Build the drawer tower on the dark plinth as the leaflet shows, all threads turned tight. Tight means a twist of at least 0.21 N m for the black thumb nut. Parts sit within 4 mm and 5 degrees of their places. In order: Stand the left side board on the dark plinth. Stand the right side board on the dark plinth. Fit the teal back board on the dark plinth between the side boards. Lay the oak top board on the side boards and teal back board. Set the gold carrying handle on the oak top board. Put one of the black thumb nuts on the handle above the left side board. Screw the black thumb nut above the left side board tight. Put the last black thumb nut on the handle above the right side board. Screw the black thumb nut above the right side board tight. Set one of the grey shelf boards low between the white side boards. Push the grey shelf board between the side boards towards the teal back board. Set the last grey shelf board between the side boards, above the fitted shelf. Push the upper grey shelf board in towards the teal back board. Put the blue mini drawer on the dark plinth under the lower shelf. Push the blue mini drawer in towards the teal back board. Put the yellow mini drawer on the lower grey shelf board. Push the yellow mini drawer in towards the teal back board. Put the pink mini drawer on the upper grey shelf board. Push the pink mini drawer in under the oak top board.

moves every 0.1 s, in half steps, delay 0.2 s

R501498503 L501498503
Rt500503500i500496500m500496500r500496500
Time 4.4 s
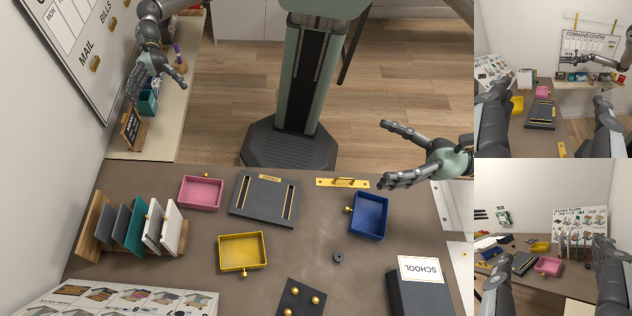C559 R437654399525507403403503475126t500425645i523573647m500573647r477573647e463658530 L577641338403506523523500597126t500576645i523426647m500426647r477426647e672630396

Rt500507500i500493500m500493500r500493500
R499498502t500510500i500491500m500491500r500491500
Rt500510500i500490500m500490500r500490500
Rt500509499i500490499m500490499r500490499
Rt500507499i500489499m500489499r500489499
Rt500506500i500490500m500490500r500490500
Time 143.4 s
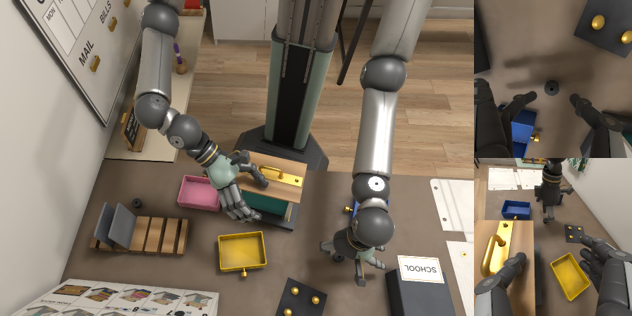C559 R505667322567562459464478409087t500447645i523552647m500552647r477552646e445619424 L562707298500600500401500512048t500534645i523400632m500468647r477399630e581630384

L501526503t500488500m500512500
L501512503t500493498i500498498m500509498r500500499
Lt500499500i500497497m500501500r500499499
Lt500491497i500498498m500513496r500500499
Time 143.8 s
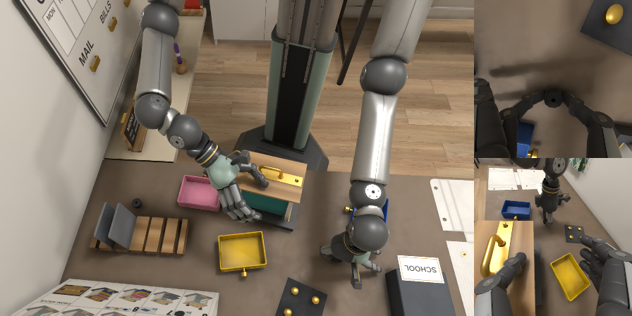C559 R505667322567562459464478409087t500447645i523552647m500552647r477552646e445620425 L562714297499600500401499512025t500523645i523401632m500480647r477399631e581629383

Lt500482493i500501500m500526488r500501501
Lt500474489i500504503m500536481r500504503
Li500505504r500505504
Li500504503r500506504
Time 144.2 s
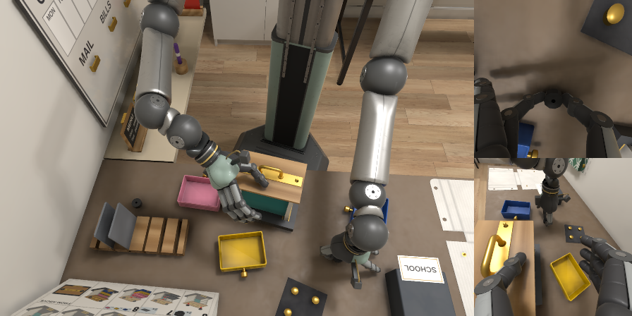C559 R505667322567562459464478409087t500447645i523552647m500552647r477552646e445620425 L562714298500600500401500512022t500522644i523404635m500481646r477402634e581629383

Li500502502r500507505
Li500502501
Lr500506504
Li500502501r500504502
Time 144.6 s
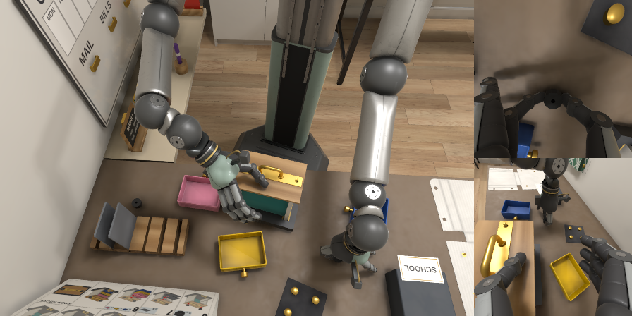C559 R505667322567562459464478409087t500447645i523552647m500552647r477552646e445620425 L562714298500600500401500512022t500521644i523410640m500481646r477410639e581629383

Li500505503
R499496497 L499494502i500505503r500502501
R494490476501504503500 L499478502r500504502
R489482451502508507500 L499458502500498500500
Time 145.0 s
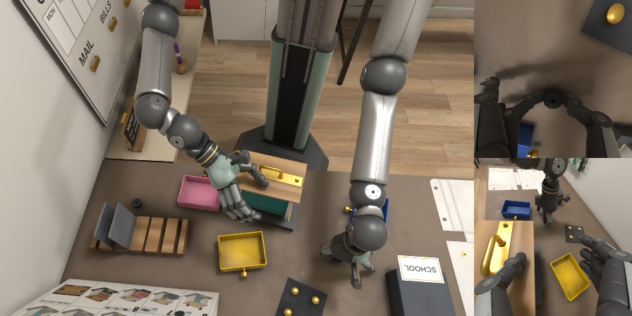C559 R504666321567562459464478409087t500447645i523552647m500552647r477552646e445619424 L562713297500600500401500512022t500521644i523414642m500481646r477415642e581629383

R482474431503512510500 L496450500500490500500i500502501r500504502
R475470421506518513500 L489448500500480500500
R468468417506522517500 L481434499500470500500i500502501r500503501
R466468418505524519500 L477422498500466500500
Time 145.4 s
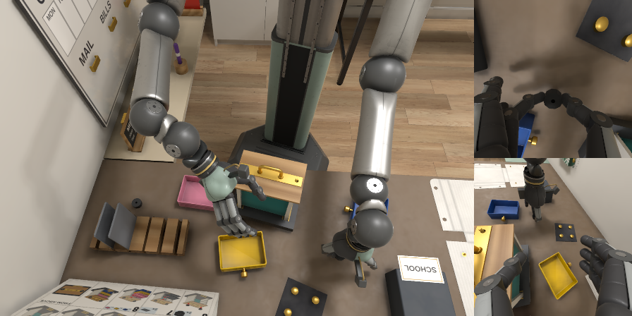C559 R500662307559567455458478412087t500447645i523552647m500552647r477552646e448612413 L560704297499600500400499505022t500521644i523417643m500481646r477419644e581630385

R468468423505526519500 L477416498500464500500
R474472430504524517500 L480416501501462498500i500502501r500502501
R481474439503520514500 L480414503501464498500
R486480454502514512500 L482418502500468500500
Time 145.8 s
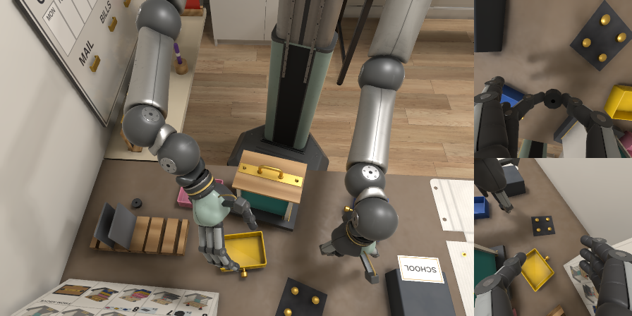C559 R493656289541576449446475420087t500447645i523552647m500552647r477552646e454601400 L555686297500600499403500477022t500521644i523418644m500481646r477421645e581630384

R492488476500508506500 L485430500502472501500
L486444503502478501500
R499498504 L492468503500488500500
hold
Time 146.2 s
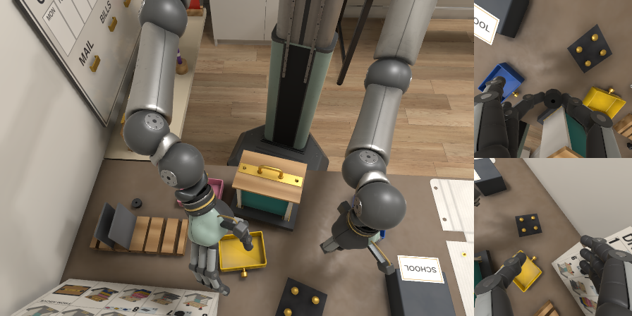C559 R492654282533578447442473423087t500447645i523552647m500552647r477552646e458595395 L552671297499600500410499457022t500521644i523419644m500481646r477423645e583628380

L499498502
hold
B499500500
B492499500
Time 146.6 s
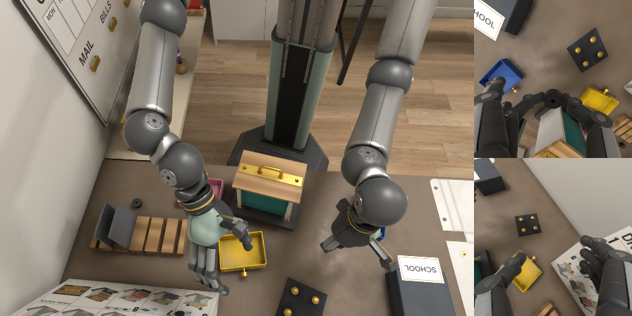C559 R491654282533578447442473423087t500447645i523552647m500552647r477552646e458595395 L552670297500600500410499455022t500521644i523419644m500481646r477423645e583627379

B479497499
B464495499
B452493499
B444492498
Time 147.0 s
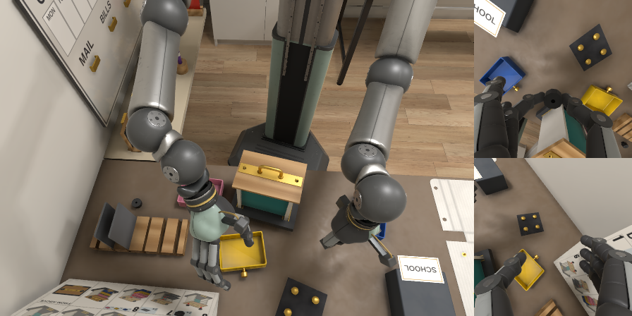C559 R492655286533578448442474423087t500447645i523552647m500552647r477552646e458595399 L553671301500600500410500456022t500521644i523419644m500481646r477423645e584628383

B443493498
B447493498
B456494499
B468496499
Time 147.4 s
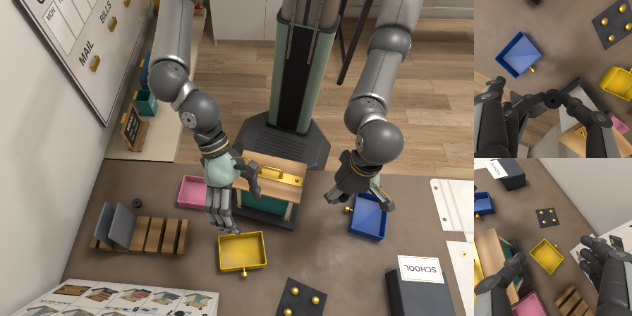C559 R498653316533578446441473424087t500447645i523552647m500552647r477552646e465595428 L559669330499600499410499456022t500521644i523419644m500481646r477423645e590628411

B484498499
hold
hold
hold
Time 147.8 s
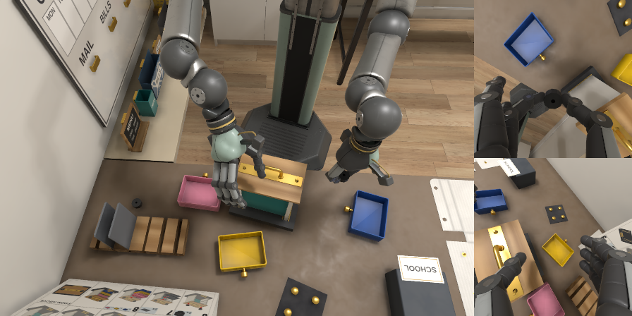C559 R500653324533578447441473424087t500447645i523552647m500552647r477552646e468594436 L560670338499600500410499456022t500521644i523419644m500481646r477423645e591627419

hold
hold
hold
hold
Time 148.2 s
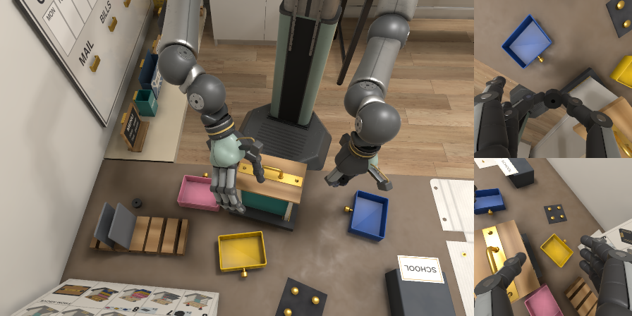C559 R499654322533578447441473424087t500447645i523552647m500552647r477552646e467595436 L560670336500600500410500456022t500521644i523419644m500481646r477423645e592627419

hold
hold
hold
R499524508 L495496502500490500500
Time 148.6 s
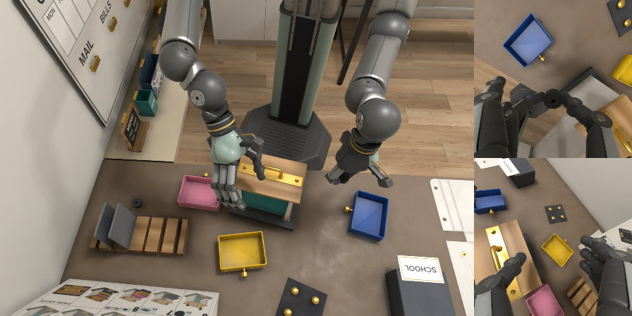C559 R500654323533578447441473424087t500447645i523552647m500552647r477552646e467595436 L560670337500600500410500456022t500521644i523419644m500481646r477423645e592627419

R499550513 L490494505500478500500
R499554513 L480492503500470500500
R497540507 L472492500500466500500
R497524507 L466490499500464500500
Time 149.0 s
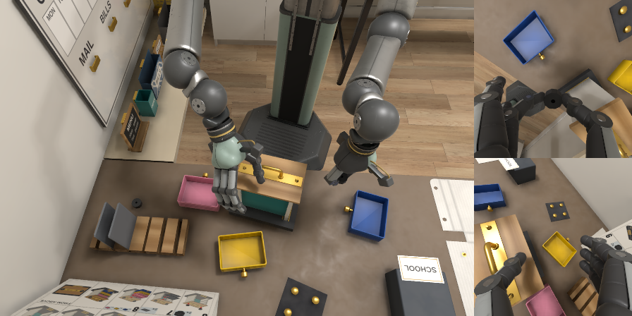C559 R500662324533578447441473424087t500447645i523552647m500552647r477552646e469597437 L558669337499600500417499444022t500521644i523419644m500481646r477423645e591627418

L465488501500464500500
R500496504 L467488502498462499500
L469488503499462497500
L469486503500464500500
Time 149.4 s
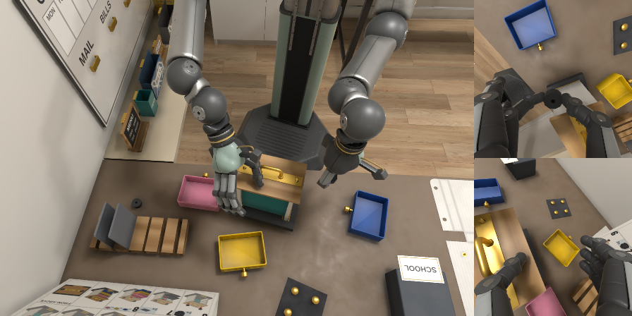C559 R499666324533578447441473424087t500447645i523552647m500552647r477552646e469598438 L550668336500600499436499423022t500521644i523419644m500481646r477423645e588624415

L467486502500464500500
L469486503500464500500
L471488503500464500500
L472488506500464500500
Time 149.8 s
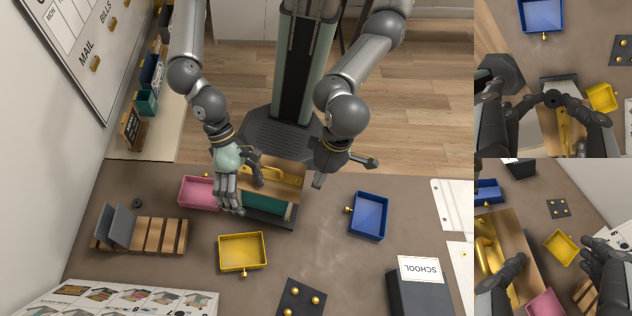C559 R499666324533578447441473424087t500447645i523552647m500552647r477552646e469598438 L543665336500600500460500408022t500521644i523419644m500481646r477423645e584621412

L472490506500462500500
R500498504 L475490503500464500500
L475492503500464500500
L476494501500464500500e465472484
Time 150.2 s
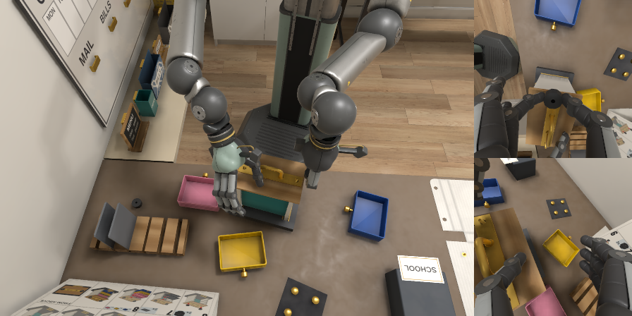C559 R499666324533578447441473424087t500447645i523552647m500552647r477552646e469598438 L537664337500600500487500401022t500521644i523419644m500481646r477423645e580617409

L478496502500464500500e460466482
L480498501500464500500
L482500502500464500500
L487502501498468499500
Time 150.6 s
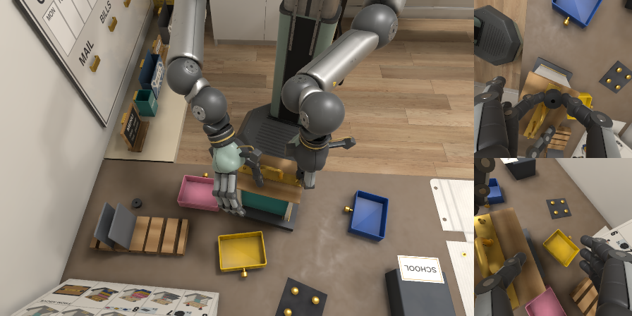C559 R499666324533578447441473424087t500447645i523552647m500552647r477552646e469598438 L533663336500600500511500401022t500521644i523419644m500481646r477423645e575613407

L490502503498474499500
L495500502500478500500
L499498502500484500500
L501498503500492500500
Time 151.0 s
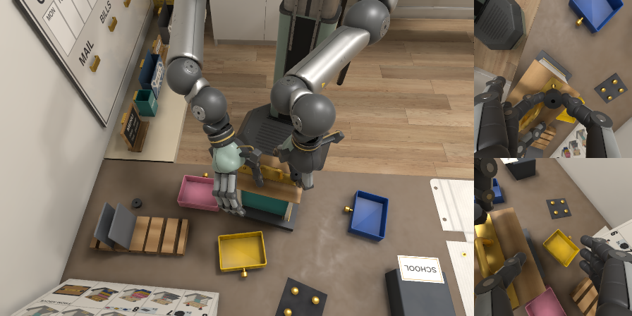C559 R499666324533578447441473424087t500447645i523552647m500552647r477552646e469598438 L529664336500600500535499406022t500521644i523419644m500481646r477423645e568609406

hold
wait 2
L502496505
hold
hold
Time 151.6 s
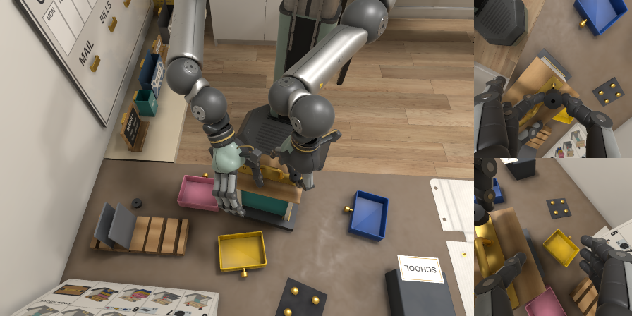C559 R499666324533578447441473424087t500447645i523552647m500552647r477552646e469598438 L529664336500600500539500408022t500521644i523419644m500481646r477423645e568609406

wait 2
R502496505 L503496503
L505496504
hold
L502496505
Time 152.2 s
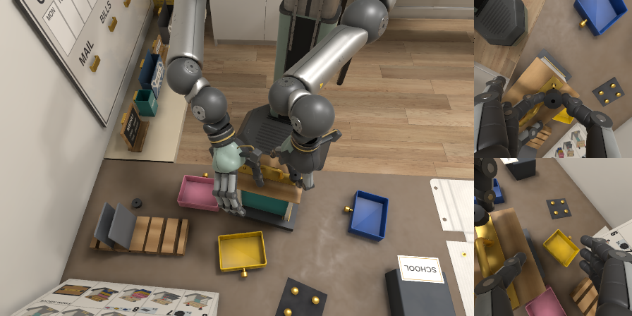C559 R499666324533578447441473424087t500447645i523552647m500552647r477552646e469598438 L530664336500600500539500408022t500521644i523419644m500481646r477423645e568609406

hold
hold
R504500506
R511506504
R512510503
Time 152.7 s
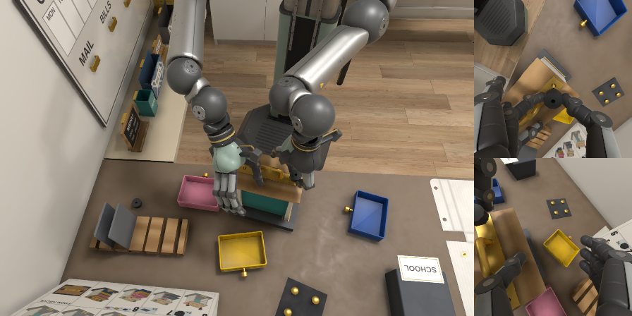C559 R500666324533578447441473424087t500447645i523552647m500552647r477552646e469599438 L530664336500600500539500408022t500521644i523419644m500481646r477423645e568609406

R507510503
R502514505499502502500t500499500
R500516504499502502500
R499518504
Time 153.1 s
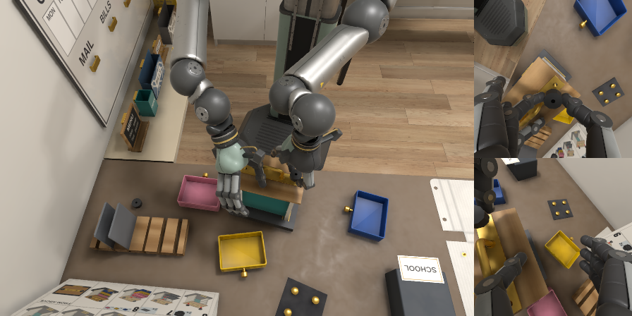C559 R501667324533578447441473424086t500448645i523552647m500552647r477552646e471598437 L530664336500600500539499408022t500521644i523419644m500481646r477423645e568609406

R499520502
R499522502t500497501
Rt500497501
R500522504t500497501
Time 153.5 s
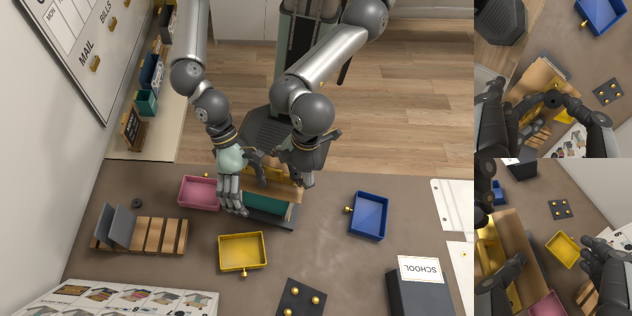C559 R501667324534578447440475424086t500448644i523552647m500552647r477552646e472597436 L530664337500600500539499408022t500521644i523419644m500481646r477423645e568609406

Rt500496501
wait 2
L504500500
Rt500495500 L509502499
L511504500502498501500
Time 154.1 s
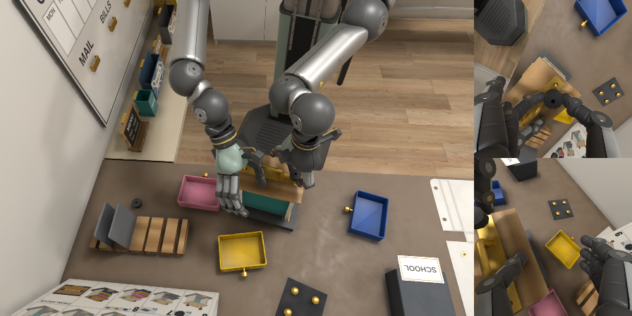C559 R501667324535578448440475424086t500448645i523552647m500552647r477552646e472597436 L530664336500600500539499408022t500521644i523419644m500481646r477423645e568609406

L511506500
Rt500495500 L509506499
L506508500
Rt500495500 L504510501
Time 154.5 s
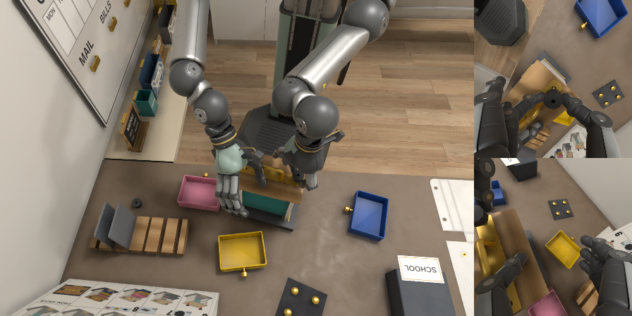C559 R501667324535578448440475424087t500447645i523552647m500552647r477552646e472597436 L532666336500600500539500408022t500521644i523419644m500481646r477423645e569609406

Rt500494500 L502510501
R502524505 L502510501
L502510501
L502498501
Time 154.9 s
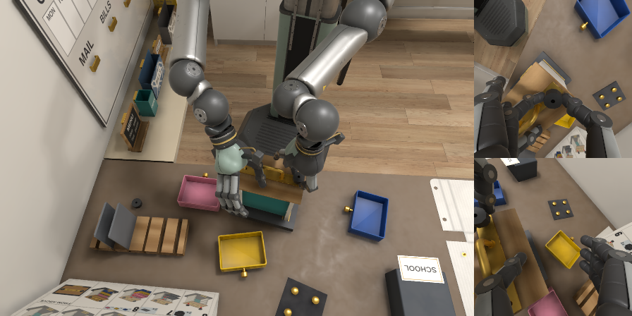C559 R501667324534578448440475424087t500447645i523552647m500552647r477552646e472597436 L532668336500600500539501408022t500521644i523419644m500481646r477423645e567610407

hold
hold
Rt500493500
hold
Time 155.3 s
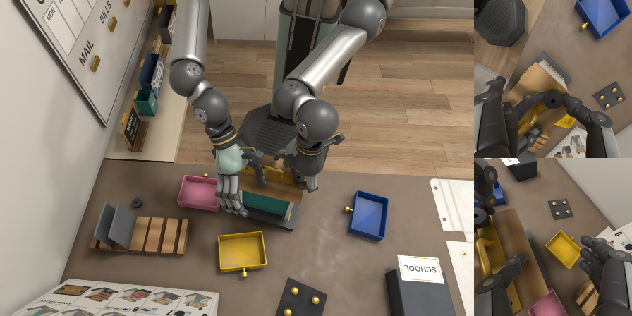C559 R501667324535578448440475424087t500447645i523552647m500552647r477552646e472597436 L532668336500600500539500408022t500521644i523419644m500481646r477423645e567610407

hold
L502500501500526500500e494494500
L502500501500552500500
Rt500493500 L502500501500560500500
L502500501500560500500e503506503
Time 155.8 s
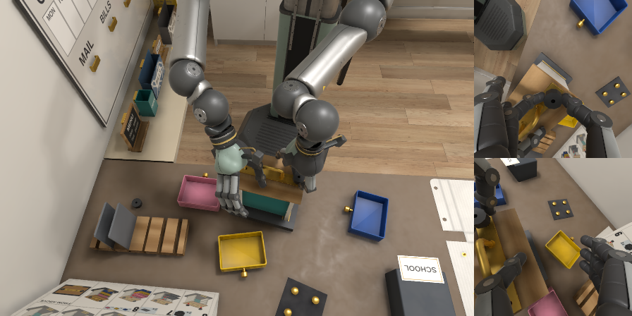C559 R501667324535578448440475424087t500447645i523552647m500552647r477552646e472596436 L532668336500600501521501402022t500521644i523419644m500481646r477423645e568610407

L502500501499560502500
L502500501499556502500
L502500501500534500500
L502500501500512500500
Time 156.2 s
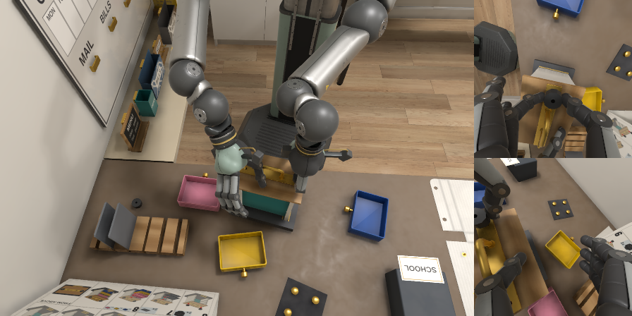C559 R501667324535578448440475424087t500447645i523552647m500552647r477552646e472596436 L532668336500600500481500402022t500521644i523419644m500481646r477423645e569612408

hold
Rt500493500
hold
Rt500492500
L501502498
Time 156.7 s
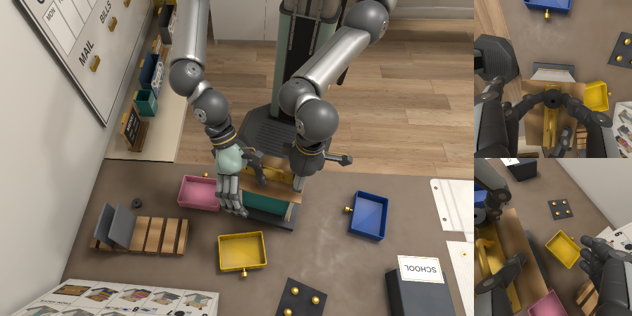C559 R501667324534578448440475424087t500447645i523552647m500552647r477552646e472596436 L532668336500600500471500404022t500521644i523419644m500481646r477423645e570613409

L501504498
L501504498
hold
Rt500492499
hold
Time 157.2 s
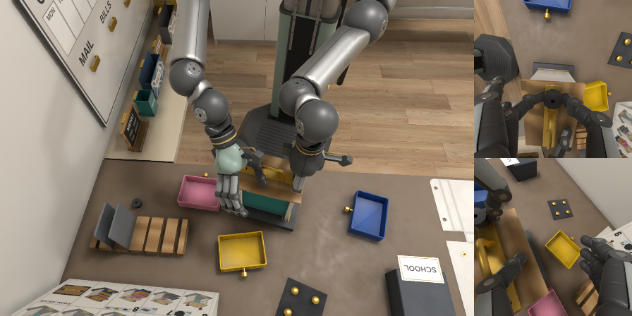C559 R501667324534578447440475424087t500447645i523552647m500552647r477552646e472596436 L532668336500600500471500404021t500520644i523419644m500481646r477423645e570612409

L500500500
hold
hold
hold
Lt500484494m500526489
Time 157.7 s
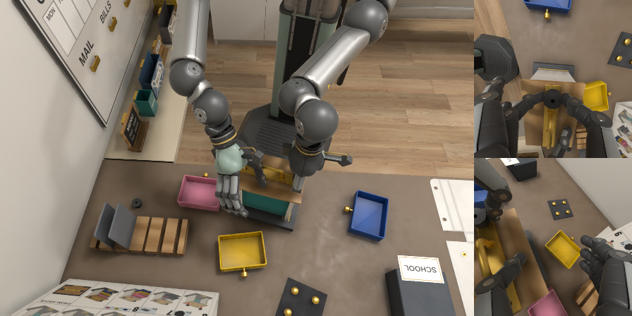C559 R501667324534578447440475424087t500447645i523552647m500552647r477552646e472596436 L532668336500600500471500404023t500521644i523419644m500480646r477423645e570612409

L503502499t500495499m500508498
Lt500501500m500500501
Rt500492499 L501504498m500500499
Lt500501500m500500499
Lt500501500
Rt500492500 Lt500504500m500499500
Lt500505500i500492495m500497500r500491495
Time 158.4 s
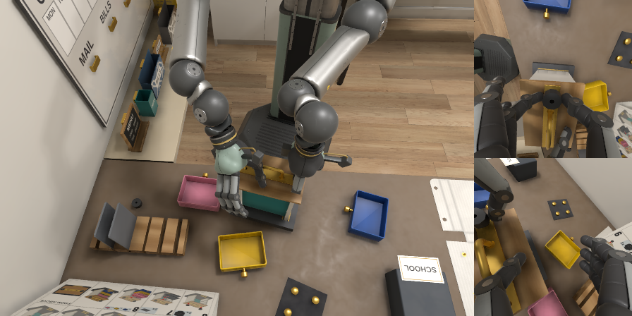C559 R501667324534578447440475424088t500446644i523552647m500552647r477552646e472597436 L532669336500600500471500404027t500522644i523419644m500477646r477423645e570612409

Lt500505500i500487492m500496500r500484491
Li500487491r500481488
L502498501i500487491r500485490
L504496500i500490492r500490493
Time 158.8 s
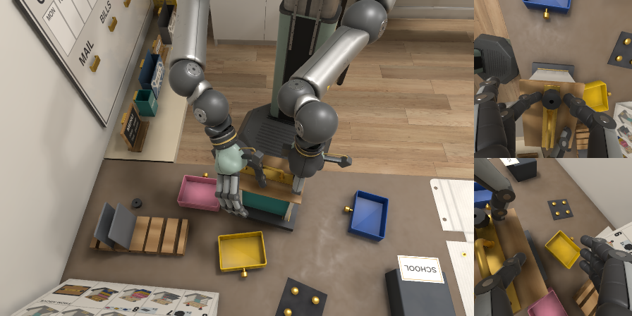C559 R501667324534578447440475424088t500446645i523552647m500552647r477552646e472597436 L532669336500600500471500404035t500527645i523408638m500474646r477409638e570612409

L500496496500502500500r500494495
L476498484i500498498r500497497
L461500478i500496496
Rt500492500 L489498485i500496496m500504500r500496496
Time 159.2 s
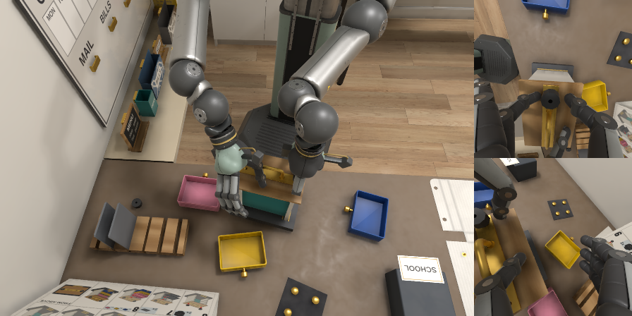C559 R501667324534578447440475424088t500446645i523552647m500552647r477552646e472597436 L530668334500600501471500404039t500528645i523402633m500470646r477400632e567610408

L529498492m500508500r500496496
L550500483
L552500484m500511499
L548498521498500499500m500514498
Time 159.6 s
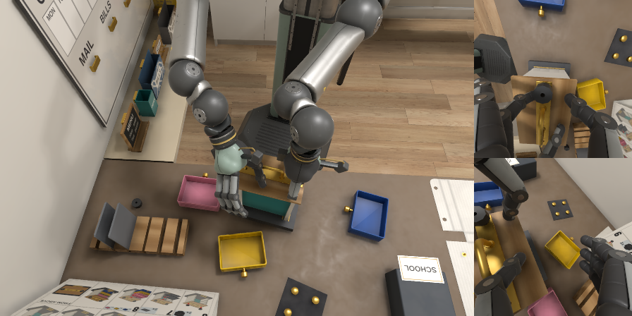C559 R501667324534578447440475424088t500446645i523552647m500552647r477552646e472597436 L532668332500600501471501404045t500528645i523402633m500464648r477402633e567609407

R502526505 L529498559i500496496m500514497
L493502551m500502499r500496496
Rt500493500 L463500522m500497500
L450500519m500495501
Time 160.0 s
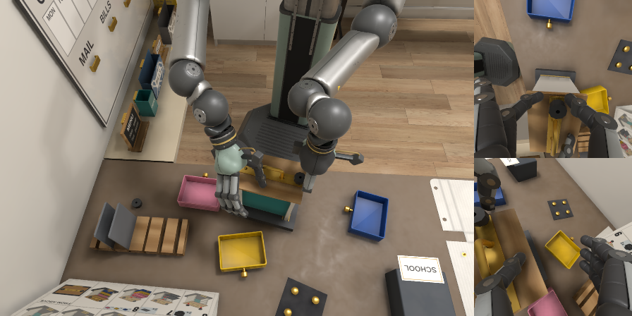C559 R501667324535578448440475424088t500446645i523552647m500552647r477552646e472596436 L538668338500600499471500404032t500528645i523402633m500478646r477402633e576615409

L448500516i500494494
L459502478r500496496
R500524506 L478500442t500493499i500496496
Rt500495500 L505498459t500497500i500496496
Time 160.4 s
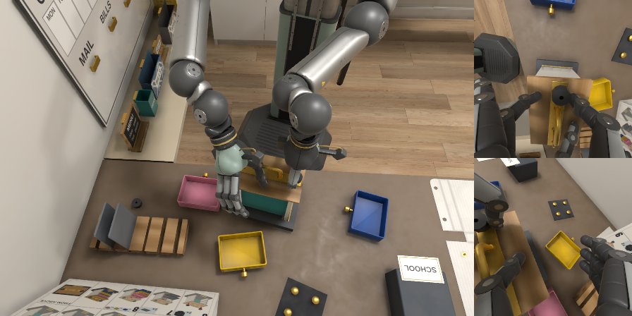C559 R501667324535578448440476424089t500445645i523552647m500552647r477552646e472596435 L528668337501600500471500404039t500530645i523401633m500474647r477402633e567611409

L534500483t500499500
Rt500496499 L552502484i500496496m500508499r500496496
R496526509 L554500483m500510498e533514494
L543498521m500513498e554540510
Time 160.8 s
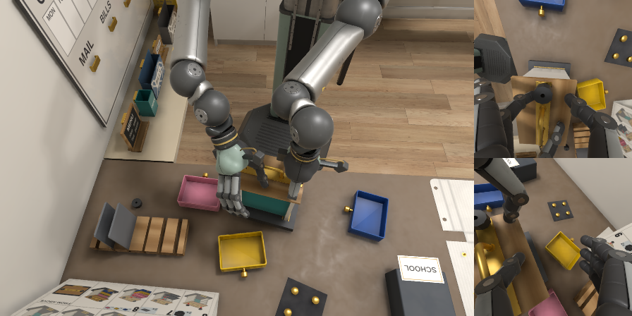C559 R502667324535577447439475424089t500445645i523552647m500552647r477552646e472597436 L532668332500600500471501404045t500528645i523402633m500465648r477402634e566608407

Rt500497500 L526500560m500507499
L492502553i500496496m500500501r500496496
L463500524
L450498517m500498500
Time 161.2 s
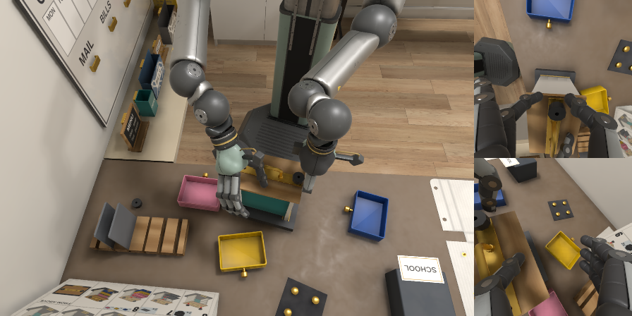C559 R502667324535578448440475424089t500445644i523552647m500552647r477552646e472597436 L537668339500600500471500404034t500528645i523402633m500476646r477403634e577616410

Rt500497501 L451500515i500494494
L459500479r500496497
L477500444t500493499i500496496m500499500
L506500457t500497500i500496496
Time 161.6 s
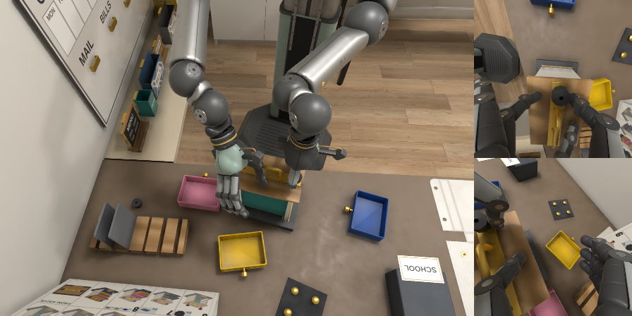C559 R501667324535578448440476424089t500445645i523552647m500552647r477552646e472596436 L528668338501600500471500404038t500531645i523401633m500474646r477403634e567612409

L534500483t500499500r500496496
L552502482i500496496m500506499
L554502483m500509499r500496497
Rt500497500 L545498522m500511499r500498498
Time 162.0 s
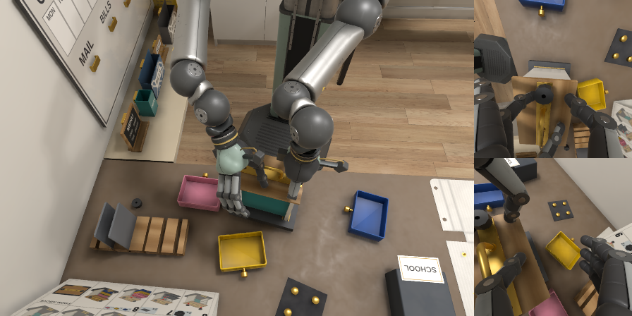C559 R502667324535577447440475424088t500446645i523552647m500552647r477552646e472597436 L532668332500600500471500404044t500528645i523402633m500466647r477401632e566608407

L525500562r500497497
L490502552i500496496m500501500
L463500522m500498500
L450498517
